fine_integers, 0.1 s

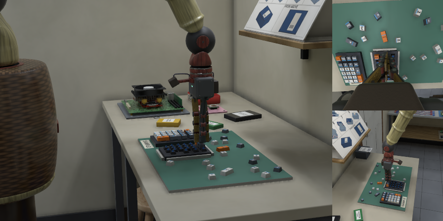R 605 -92 59, 0 0 -100, -5 -100 0, 0. Base. Camera 131 -1502 483, 25 94 -23, 96 -26 -3
60527,-9183,5937,31387,-779,-37,0,0,0,0

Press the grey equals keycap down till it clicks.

60518,-9191,5933,31387,-781,-39,30,1,3,0
